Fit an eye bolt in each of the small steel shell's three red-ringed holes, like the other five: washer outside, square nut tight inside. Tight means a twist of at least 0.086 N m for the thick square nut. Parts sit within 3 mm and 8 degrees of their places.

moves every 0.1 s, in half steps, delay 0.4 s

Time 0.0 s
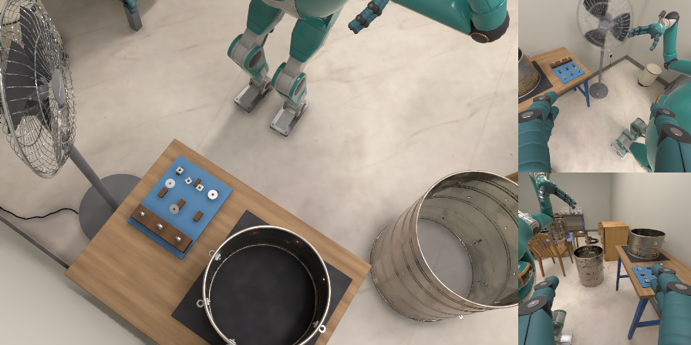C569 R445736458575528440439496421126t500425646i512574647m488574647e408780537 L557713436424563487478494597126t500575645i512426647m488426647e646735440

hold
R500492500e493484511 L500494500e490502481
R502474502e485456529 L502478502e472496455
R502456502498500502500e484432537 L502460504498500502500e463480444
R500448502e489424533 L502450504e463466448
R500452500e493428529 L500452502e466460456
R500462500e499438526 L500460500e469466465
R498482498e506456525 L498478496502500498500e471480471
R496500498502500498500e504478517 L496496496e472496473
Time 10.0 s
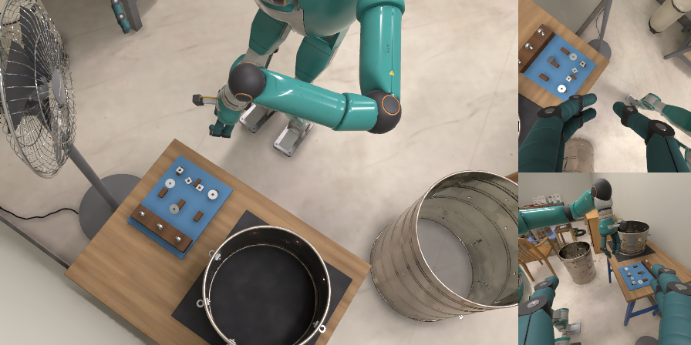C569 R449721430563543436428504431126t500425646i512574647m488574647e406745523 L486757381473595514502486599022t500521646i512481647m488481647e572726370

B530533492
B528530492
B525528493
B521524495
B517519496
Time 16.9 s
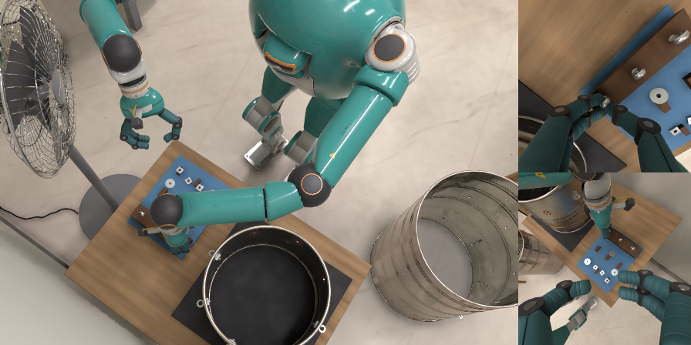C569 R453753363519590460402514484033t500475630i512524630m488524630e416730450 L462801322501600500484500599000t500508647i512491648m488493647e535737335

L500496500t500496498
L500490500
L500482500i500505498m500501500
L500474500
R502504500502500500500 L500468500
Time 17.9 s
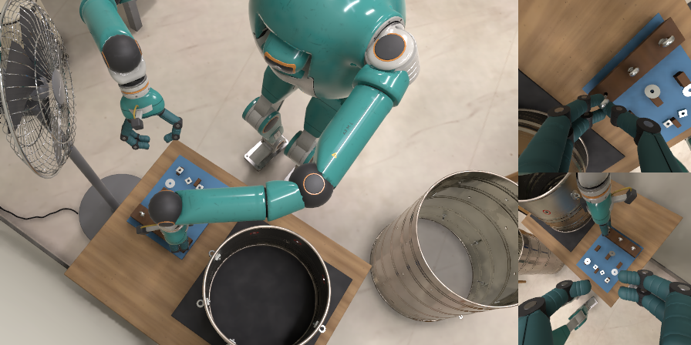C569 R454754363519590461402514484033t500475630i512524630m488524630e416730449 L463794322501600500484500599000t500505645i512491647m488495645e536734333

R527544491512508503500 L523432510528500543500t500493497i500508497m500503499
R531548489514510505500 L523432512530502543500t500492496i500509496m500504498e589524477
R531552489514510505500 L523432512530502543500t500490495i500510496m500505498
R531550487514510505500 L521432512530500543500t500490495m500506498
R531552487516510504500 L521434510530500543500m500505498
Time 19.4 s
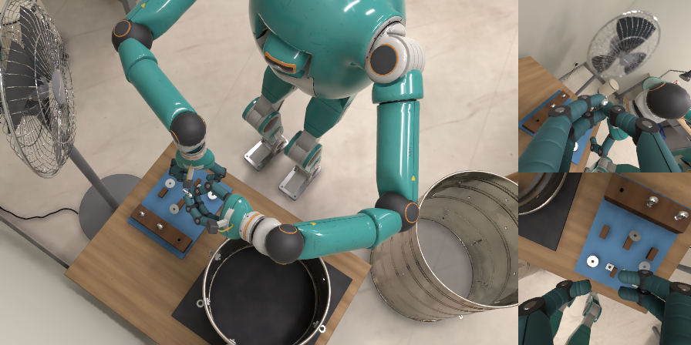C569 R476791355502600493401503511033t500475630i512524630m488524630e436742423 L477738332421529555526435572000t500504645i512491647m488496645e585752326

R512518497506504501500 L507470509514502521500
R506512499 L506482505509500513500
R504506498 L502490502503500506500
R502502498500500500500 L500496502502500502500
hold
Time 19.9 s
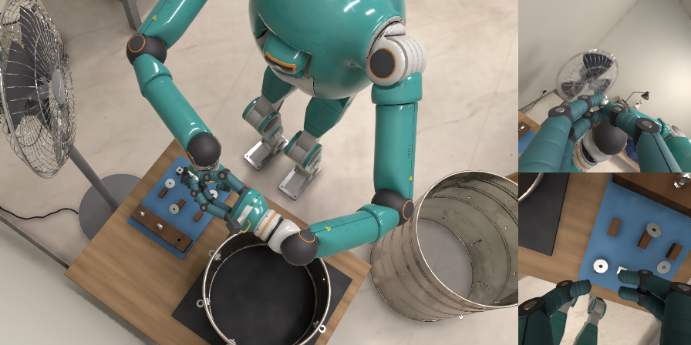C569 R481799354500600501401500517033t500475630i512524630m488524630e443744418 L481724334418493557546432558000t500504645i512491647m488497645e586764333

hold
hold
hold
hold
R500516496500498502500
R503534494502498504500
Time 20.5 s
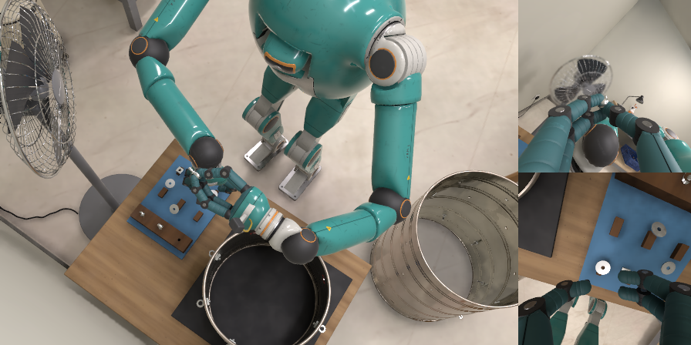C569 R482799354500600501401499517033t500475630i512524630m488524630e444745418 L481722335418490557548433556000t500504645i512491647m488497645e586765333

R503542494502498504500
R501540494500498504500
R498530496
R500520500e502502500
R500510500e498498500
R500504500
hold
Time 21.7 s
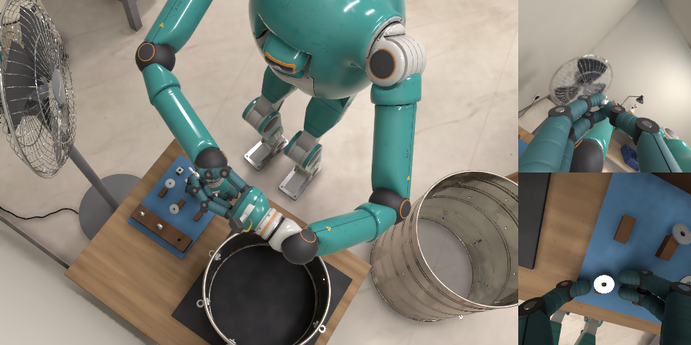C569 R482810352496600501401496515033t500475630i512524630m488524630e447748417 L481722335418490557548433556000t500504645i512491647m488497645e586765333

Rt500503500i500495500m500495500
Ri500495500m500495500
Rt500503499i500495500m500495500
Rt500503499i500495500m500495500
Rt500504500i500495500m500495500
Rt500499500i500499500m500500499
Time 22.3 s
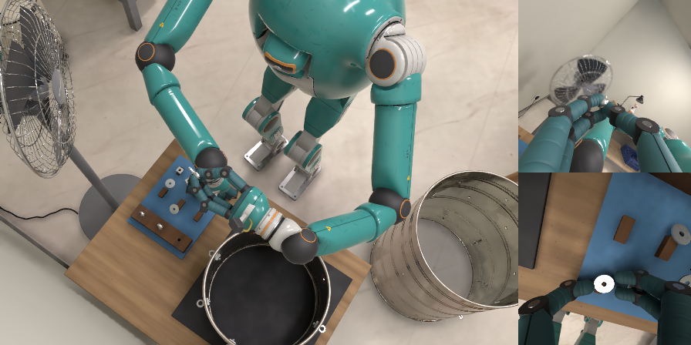C569 R482810352496600501401496515023t500479630i512519630m488519630e447748417 L481722335418490557548433556000t500504645i512491647m488497645e586765333

Rt500501499i500499499m500499499
Rt500502498
Rt500504498i500498499m500497499
hold
hold
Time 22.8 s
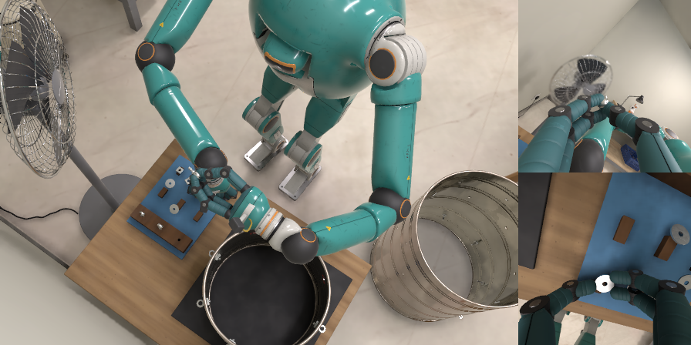C569 R482810352496600501401496515017t500481630i512514631m488514631e447748417 L481722335418490557548433556000t500504645i512491647m488497645e586765333

R500494500t500502500
R500486500i500498499
R500482500
R500480500i500498500
R498470500 L502500500
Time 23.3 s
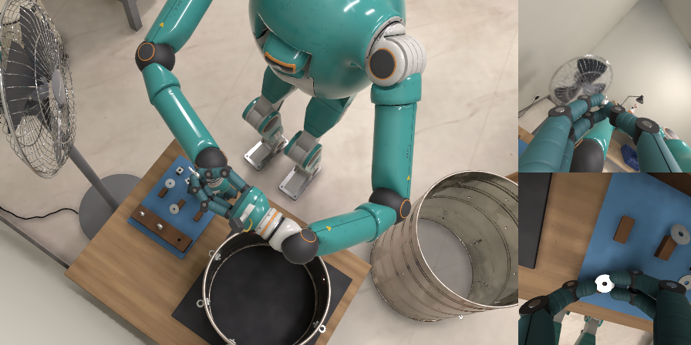C569 R482810352496600501401496515015t500482628i512514630m488514630e447748417 L481722335418490557548433556000t500504645i512491647m488497645e586765333

R498456500500502498500
R496440500495506487500 L502502502
R492424499490512475500
R486414499485516464500 L500502502
R482410496482518458500e447494545 L500500502
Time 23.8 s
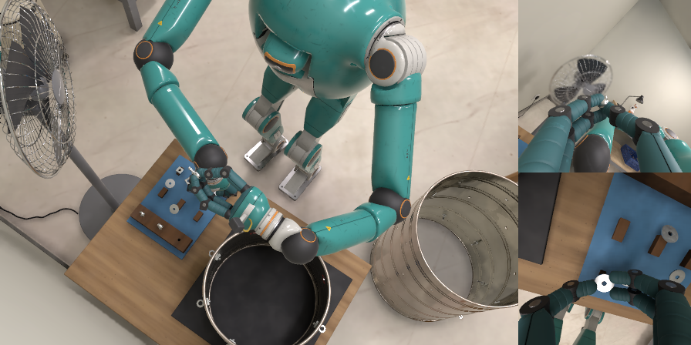C569 R482803352496600501401496515015t500482629i512513630m488514630e446745417 L481722335418490557548433556000t500504645i512491647m488497645e586765333

R482410498482520454500e451498547 L502502502
R482408496482522454500t500503499i500498499
R482408496480522454500 L502500502502500500500
R484410498480520454500 L502500502
R484410498481520452500 L502502502
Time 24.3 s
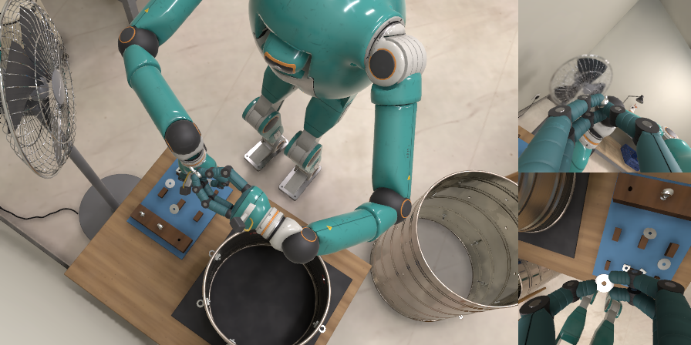C569 R480784352520597490406522525014t500482629i512513630m488513630e436743424 L481723335418490557548433556000t500504645i512491647m488497645e586765334

R484412498481522452500 L502502502
R484412498480522454500 L502502502
R486412499482520454500
R486412497480520454500 L502500502
R486414497480520454500 L502500502502502500500
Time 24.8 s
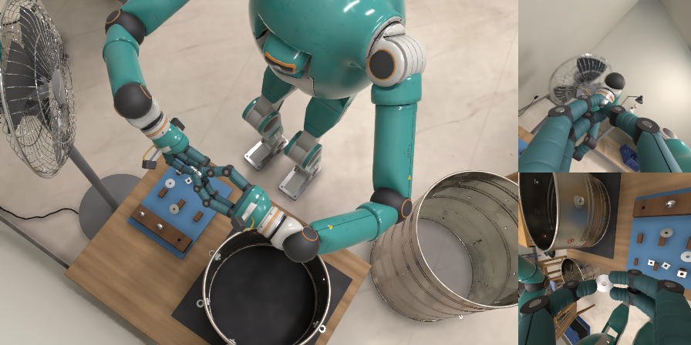C569 R476758350555577466431564534014t500482630i512513630m488514630e428746436 L482723336418489557548432556000t500504645i512491647m488497645e587766334

R488420497482520458500
R490430497485516464500 L500502500
R494448497489512473500 L502502502
R496466500492508481500
R498482500495506489500
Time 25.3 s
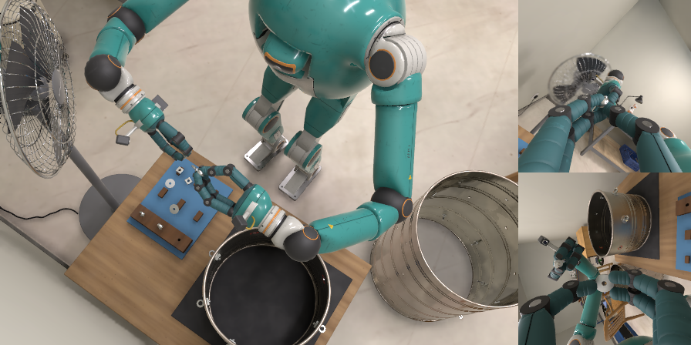C569 R472731349572537441476593529014t500482630i512513630m488514630e427755444 L482723336419489557548432555000t500504645i512491647m488497645e587766334

hold
R500498500498500498500
hold
hold
hold
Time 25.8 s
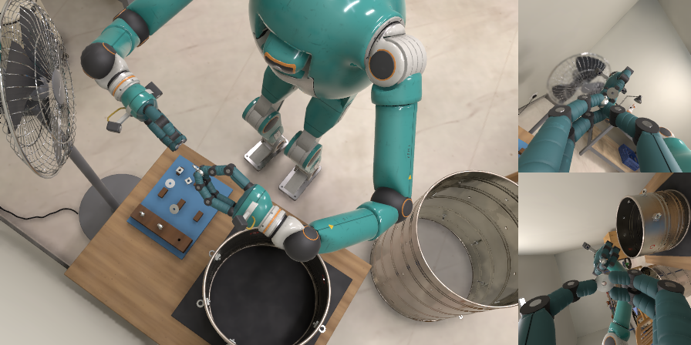C569 R471720348571519432496597523014t500482630i512513630m488514630e428758445 L483724337419489557548432555000t500504645i512491647m488497645e587766335

hold
R507504487502498500500
R512508475502496500500
R517510466502496500500
R518510464502496500500
R519508472500496500500
R516506481
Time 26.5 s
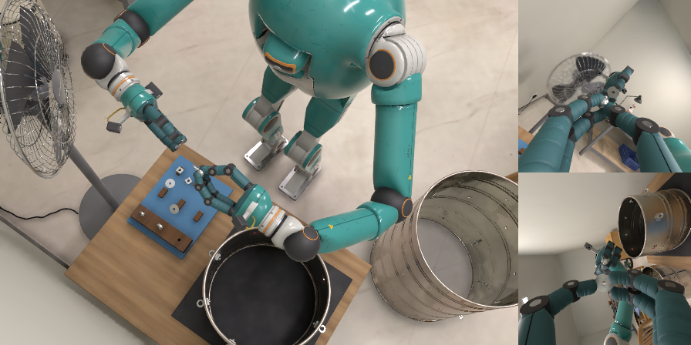C569 R472720347572518433497597522014t500482630i512513630m488514630e430757443 L483724337419489557548432555000t500504645i512491647m488497645e587766335

R511502489
R505500494
hold
hold
hold
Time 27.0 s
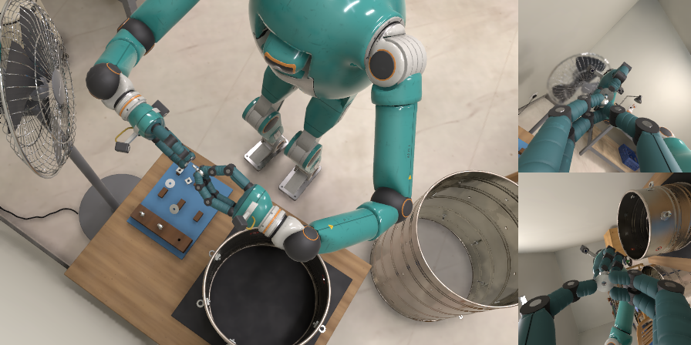C569 R476722339574518435496597523014t500482630i512513630m488514630e433756437 L483724337419489557548432555000t500504645i512491647m488497645e587766335

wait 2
R502502498
R507504495
R509504493
R507502493
R504500496
hold
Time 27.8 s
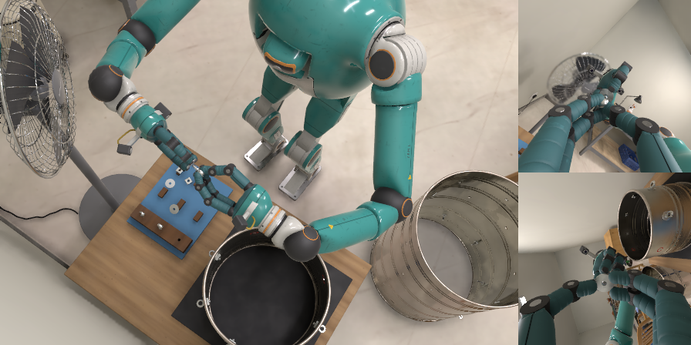C569 R477723339574518435496597523014t500482630i512513630m488514630e433756437 L483724337419489557548432555000t500504645i512491647m488497645e587766335

hold
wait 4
R504502496t500503498m500497499
R509502493
R507502493t500500499i500502500m500501500
Rt500495500i500508500m500508500
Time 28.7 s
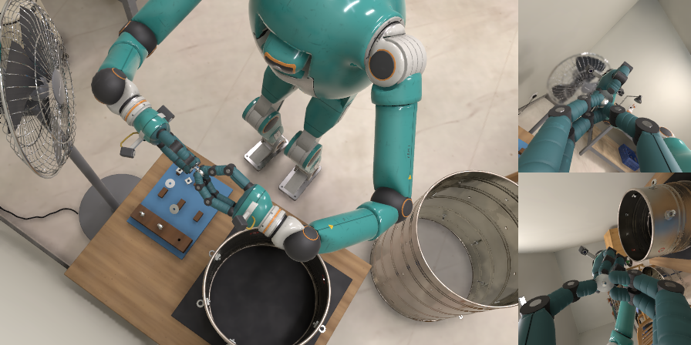C569 R478723338574518435496597523014t500482630i512513630m488514630e434757436 L483724337419489557548432555000t500504645i512491647m488497645e587766335

Rt500491500i500512500m500512500
Rt500491500i500511500m500511500
hold
Rt500498500
hold
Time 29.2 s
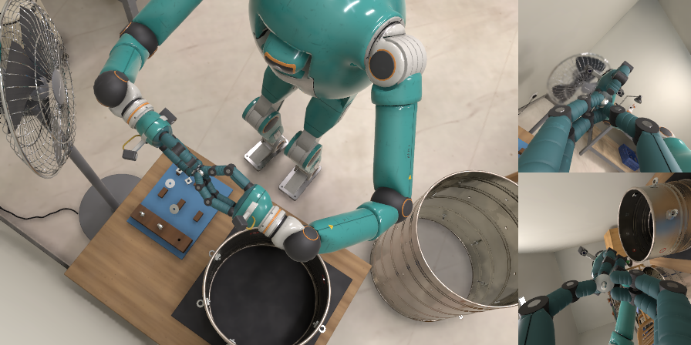C569 R479723336574518435496597523020t500480629i512517630m488517630e434757435 L483724337419489557548432555000t500504645i512491647m488497645e587766335

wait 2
R498500502
R491498509
R482494516
R472492523
R469492529
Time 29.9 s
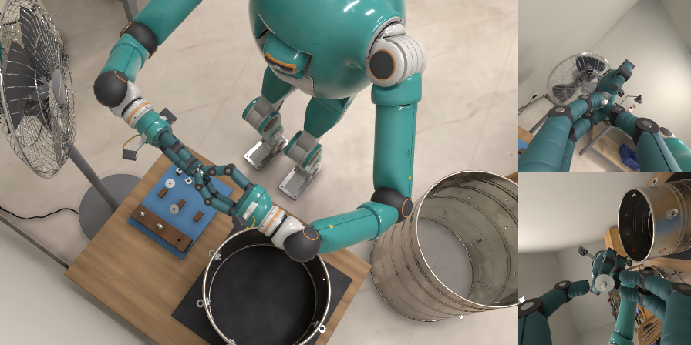C569 R479723336574518435496597523036t500473629i512526630m488526630e434757435 L483724337419489557548432555000t500504645i512491647m488497645e587766335

R471494525
R480494518
R489498509
hold
R500500500
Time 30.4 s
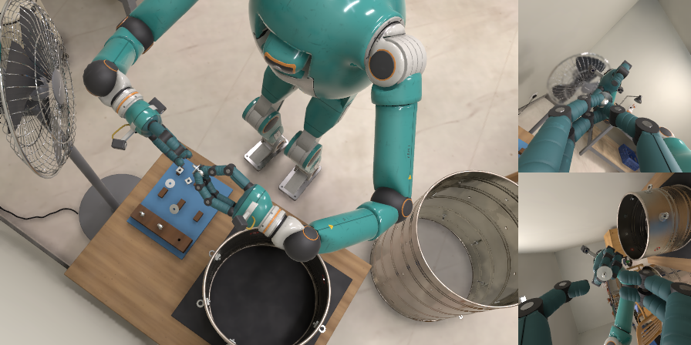C569 R473722343574518435496597523036t500473629i512526630m488526630e431757440 L483724337419489557548432555000t500504645i512491647m488497645e587766335

hold
R500502502t500506500i500496500m500496500
R497514506499500508500t500507500i500495500m500495500 L500502500500498500500
R495530512500500518500 L500506502502498500500
R494548518501500530500i500495500m500495500 L502506502504496498500
R494562523500500540500i500496500m500496500 L502508504506496499500
R491574527501500548500t500501500 L502508504506496499500
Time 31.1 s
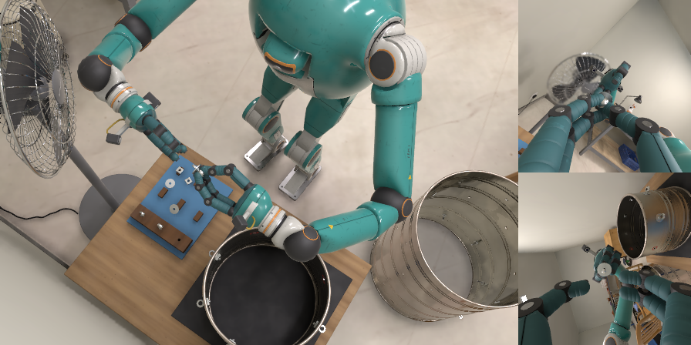C569 R471722344574518435496597523035t500474629i512525630m488525630e430757441 L483724337419489557548432555000t500504645i512491647m488497645e587766335

R489582529503500553500t500499500i500499500m500499500 L502510504506496499500
R489584531503500555500t500503498i500496499m500496499 L504512504506494497500
R491586531503498553500t500500499i500499500m500499500 L504514504508492497500
R491586531501498552500t500504498i500496499m500496499 L503514506508492497500
R491586531501500554500t500500502i500501501m500501501 L503514506510494497500
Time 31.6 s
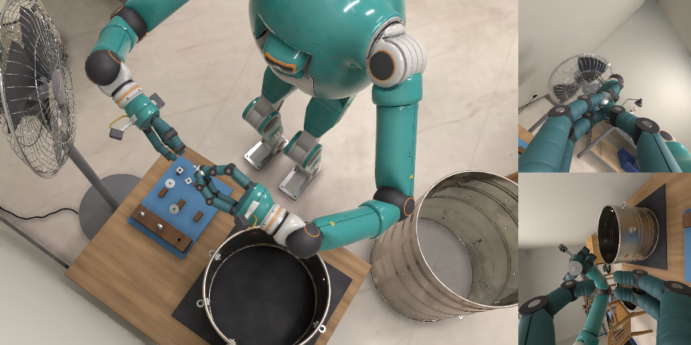C569 R469736349565540435467592523022t500480629i512518630m488519630e426756448 L483725337417487554546429554000t500504645i512491647m488497645e589768336

R493586531503500555500t500500502 L501516506510494497500
R493586529503500555500 L501516506508492499500
R491588531501500554500i500501500 L503514506508492497500
R491586531501500552500 L503512506508494497500
R491586531503500553500e507518513 L502510504506496499500
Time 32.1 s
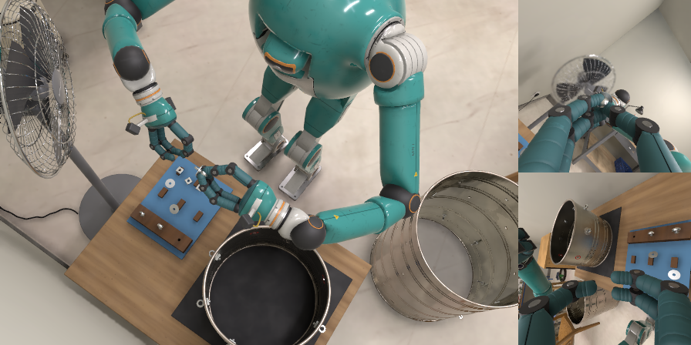C569 R466762359535569436424560524017t500482629i512516630m488516630e422756459 L484729339413486547540423550000t500504645i512491647m488497645e595772340

R491588529503500553500e511522509 L502512502506496499500
R491580527501500548500e517528508 L502510502506496499500
R495570526500500542500e520530506 L502508504504496498500
R496550518501502532500e516524504 L502506504504496498500
R497534512500502522500e512516501
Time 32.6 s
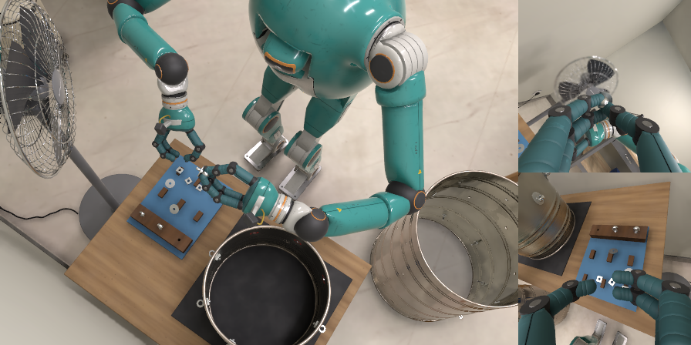C569 R463784366501578437405521524019t500481630i512517631m488517631e423760463 L484732340410485541536419547000t500504645i512491647m488497645e598774342

R497518506501500512500 L500502500
R500510504
R500502500500500502500
hold
hold
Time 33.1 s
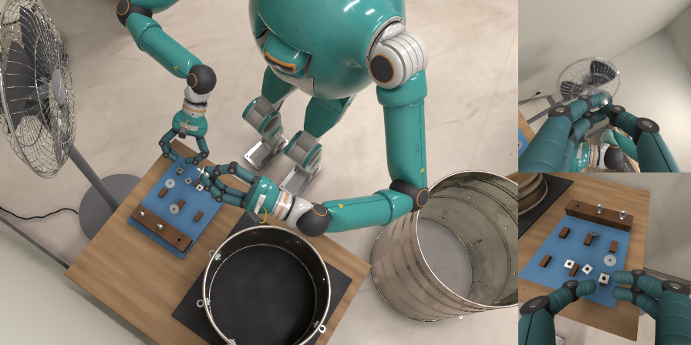C569 R461801372474573437404486524019t500481630i512517631m488517631e427766465 L485734341409484538533417545000t500504645i512491647m488497645e601774344

R498500500
hold
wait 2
R497510490500502498500
R496522480500504498500
R494526475
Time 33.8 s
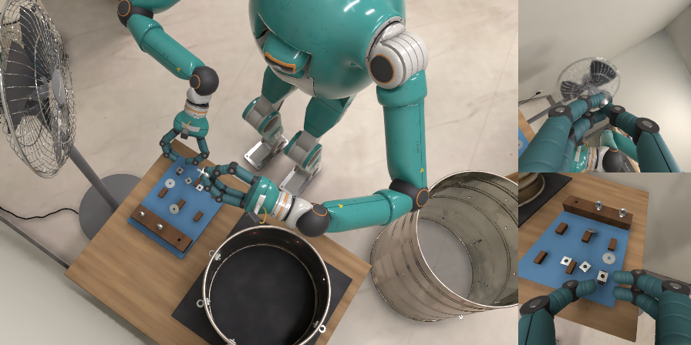C569 R461801372473573437404485524019t500481630i512517631m488517631e427767465 L484735341409484538533417545000t500504645i512491647m488497645e601774344

R494524477500502500500
R494518483
R495512489
R498506496
hold
R500500500
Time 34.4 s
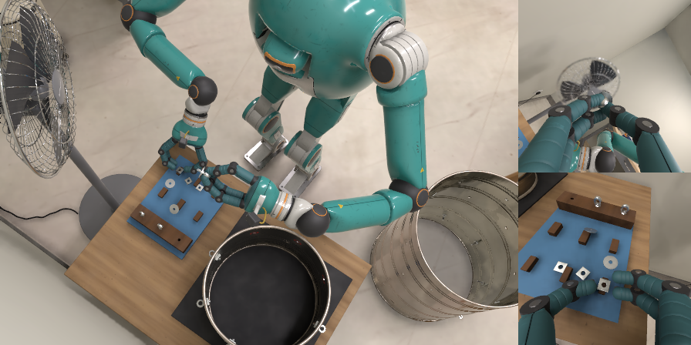C569 R460806368472574438405485526019t500481630i512517631m488517631e430769462 L484735341409484538533417545000t500504645i512491647m488497645e601774344

Rt500506500i500495500m500495500
hold
Ri500495500m500495500
Rt500501500i500495500
Rt500498499i500495500m500500499
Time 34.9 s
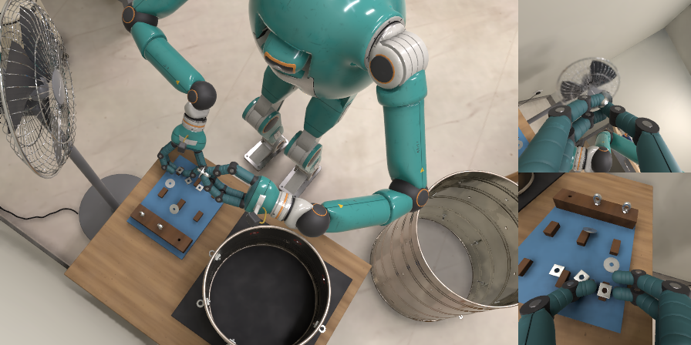C569 R459808366472573438405485526017t500482630i512517631m488517631e430769462 L484735341409484538533417545000t500504645i512491647m488497645e601774344

Ri500495500
Ri500495500m500500499
Rt500501500i500500499m500499500
Rt500503499i500499499m500497499
Rt500504499
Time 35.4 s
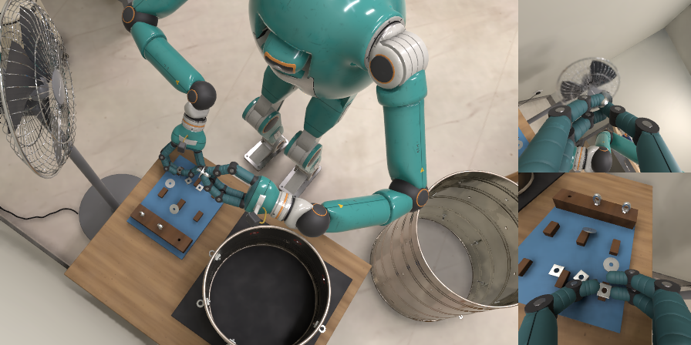C569 R459808366472573438405485526010t500485630i512509631m488514631e430769462 L484735341409484538533417545000t500504645i512491647m488497645e601774344

hold
Rm500497499
Ri500499500
hold
hold
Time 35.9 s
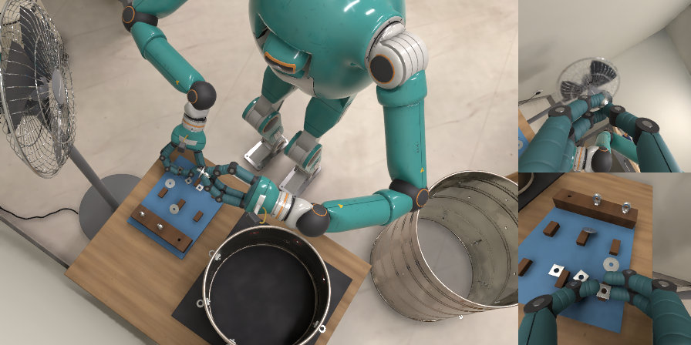C569 R459808366472573438405485526007t500486629i512507630m488514631e430769462 L484735341409484538533417545000t500504645i512491647m488497645e601774344

R500492500
R500484500
R500478500e491488493
R500474500
R500464498
R498454498500500496500
R491438493506504482500e482466482
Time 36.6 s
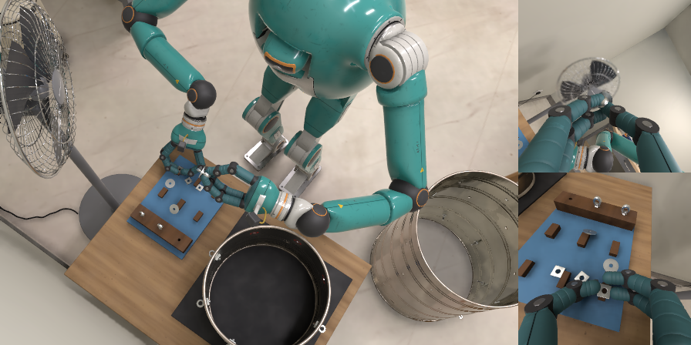C569 R459806366472573438405485526007t500486629i512506630m488514631e430769462 L484735341409484538533417545000t500504645i512491647m488497645e601774344

R481424486511508469500e476454476
R476414478514510457500e476448474
R472410477517510451500
R470404477517510447500
R472406477517510447500
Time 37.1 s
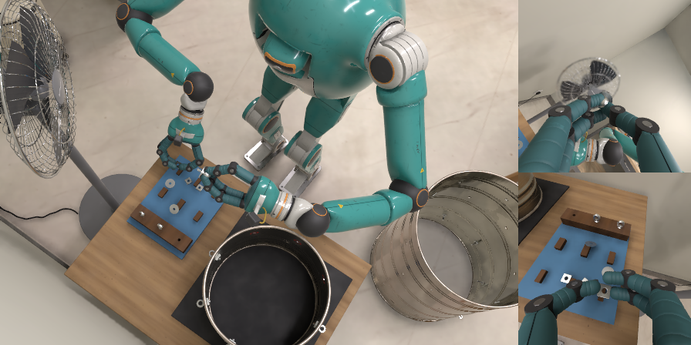C569 R458795366475576440404490527007t500486629i512506630m488514631e427764459 L484735341409484538533417545000t500504645i512491647m488497645e601775344

R474406475517510447500m500496498
R474408477517512449500
R476416480517510453500
R478426482514508457500
R483446486509506469500
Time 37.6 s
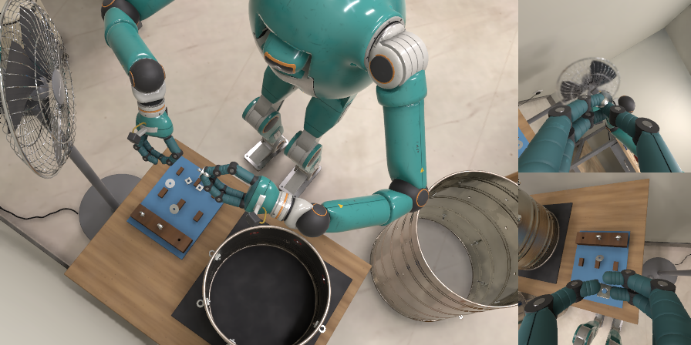C569 R451769359510588454413530539007t500486629i512506630m488514631e422748448 L484735341409484538533417545000t500504645i512491647m488497645e601775344

R489464491506504478500
R494482495
R496492498502502496500
hold
hold
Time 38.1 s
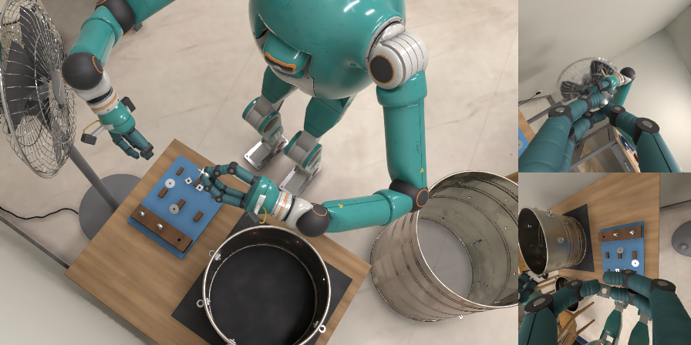C569 R445750355540584464432554550006t500486629i512506630m488513631e423739439 L484735341409484538533417545000t500504645i512491647m488497645e601775344

hold
hold
R500500500
hold
hold
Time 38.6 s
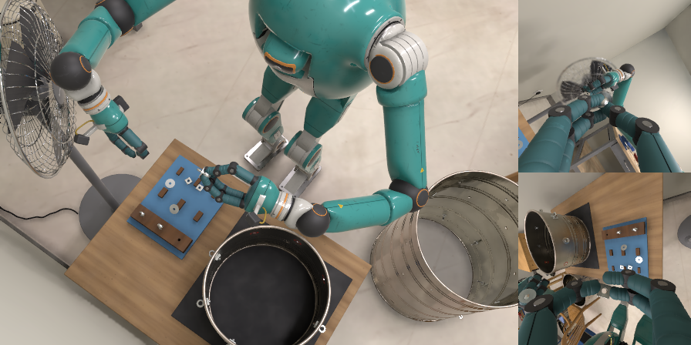C569 R445748354542583465435555552006t500486629i512506630m488513631e423738439 L484735341409484538533417545000t500504645i512491647m488497645e601775344

B500499502
B501497510
B502495520
B503492531
B504490541
B506487551
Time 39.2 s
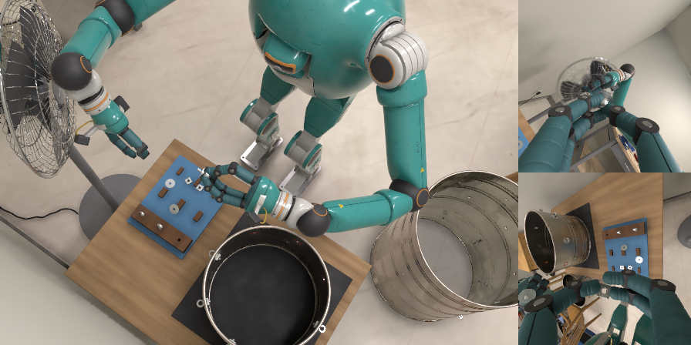C569 R445748354542583465435555552006t500486629i512506630m488513631e423738439 L485735340409484537533417545000t500504645i512491647m488497645e601775344

R500500500 B507485559
B507484565
B508483570
B509481575
B509481577
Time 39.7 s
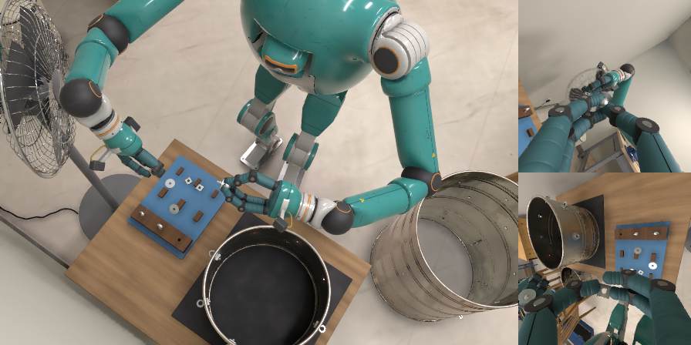C569 R455748342547583471428555542006t500486629i512506630m488513631e421738424 L497734334404484524526417549000t500504645i512491647m488497645e610775353

B509480580
B509480580
B509481578
B509482574
B508483570
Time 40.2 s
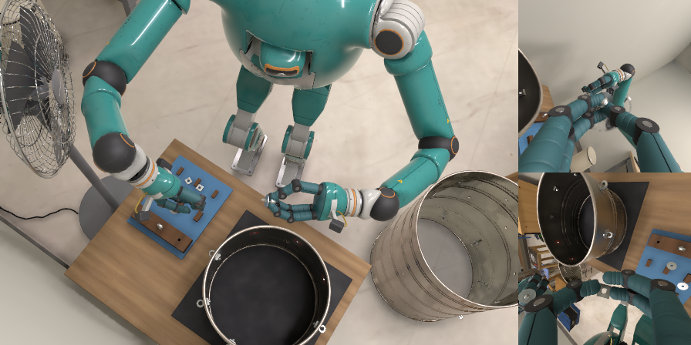C569 R478748323553583485419555520007t500486629i512506630m488513631e423738394 L520734327401484496511417554000t500504645i512491647m488497645e623774376

B507484564
B506485557
B506487549
B505490540
B503493530
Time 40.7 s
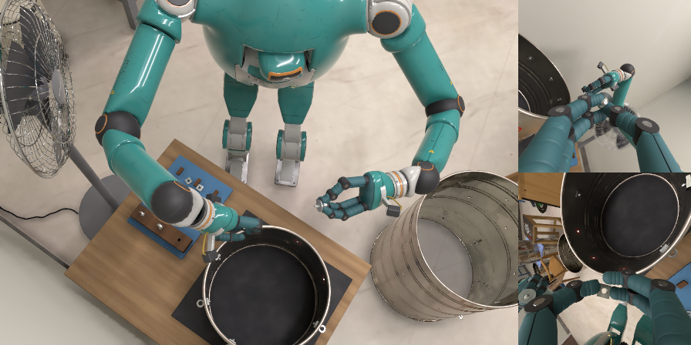C569 R506748311555583501417555497007t500486629i512506630m488513631e434738363 L545735327406484469496417555000t500504645i512491647m488497645e631774403

B502495520
B501498509
hold
hold
hold
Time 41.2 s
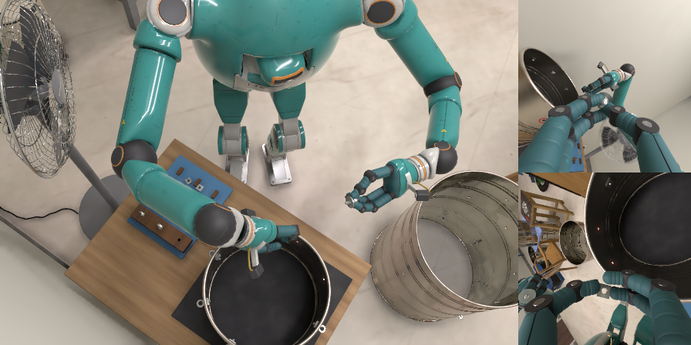C569 R523748308554583509418555484007t500486629i512506630m488513631e444738347 L559735329412484455487417554000t500504645i512491647m488497645e632775420

hold
hold
hold
R499500508498492500500 L506508503508498505500
R499500512498486500500 L508518505515494508500
R500504504510490497500 L501534508521490512500
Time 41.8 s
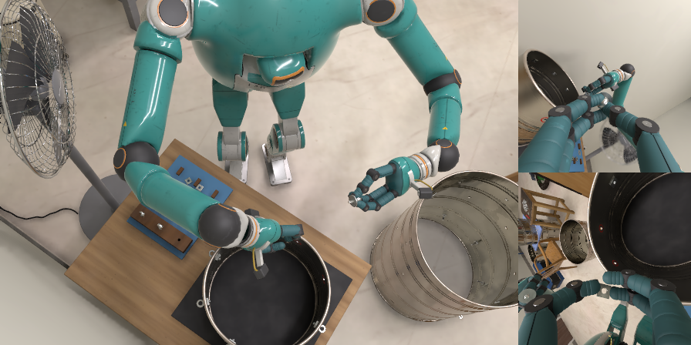C569 R524748308554583510418555483007t500486629i512506630m488513631e445738346 L560735330413484454487417554000t500504645i512491647m488497645e632775421

R501510488525498492500 L489548507527486517500
R505514474535506487500 L475564506534482519500
R505514466540514486500 L465570505538480520500
R505516468537514488500 L465566507534482517500
R503514472533514489500 L467556507528484517500
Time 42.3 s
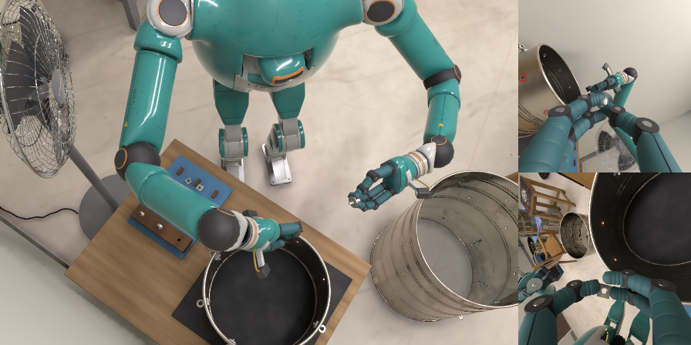C569 R524748309555582517420557481007t500486629i512506630m488513631e446738345 L560740331416484447490410542000t500504645i512491647m488497645e632775426

R502516478531512491500 L469550507527486517500e554418465
R497530494529512491500 L471554505528484517500e550408443
R493546511525510492500 L476562502530480517500e524438442
R485554529517508494500 L474564503531482515500e498482456
R484548541 L471558505531484515500e485508468
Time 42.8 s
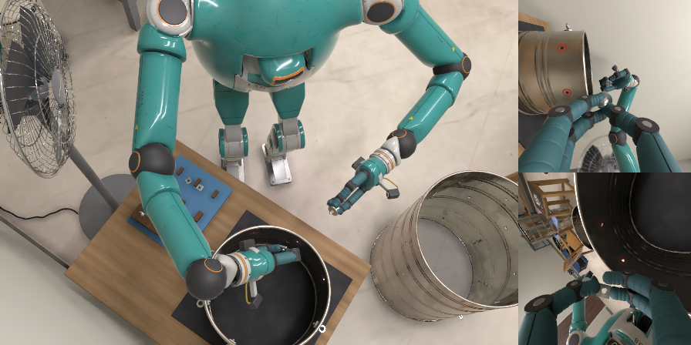C569 R525752302566566535427568511007t500486629i512506630m488513631e453737344 L551756332428490431503401512000t500504645i512491647m488497645e638771432

R484542541 L475548506525486512500
R489528529 L482534502517490508500
R494516518 L490518501510496505500
R499508508 L496508500506498503500
hold
